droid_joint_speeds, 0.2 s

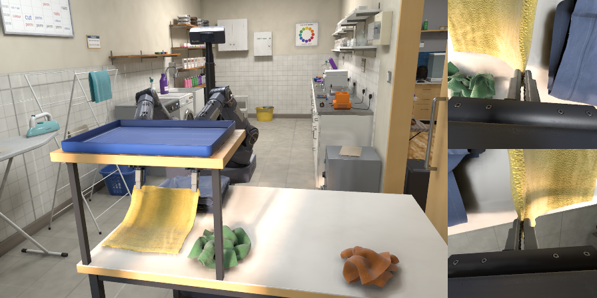R joints -14 52 -1 57 -26 61 -68, 671 -117 919, 27 0 -96, 96 -1 27, 4. L joints -29 57 -36 56 9 60 -86, 673 110 921, 27 -1 -96, -96 1 -27, 5. Torso joints 442. Base. Camera 1863 507 1415, -94 -22 -27, -22 97 -3

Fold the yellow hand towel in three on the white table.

[-0.19, -0.46, -0.09, 0.44, -0.19, -0.37, 0.21, 0.95, -0.31, -0.43, -0.11, 0.45, -0.16, -0.44, 0.07, 0.95, 0.000, 0.000, 0.000, 0.00]
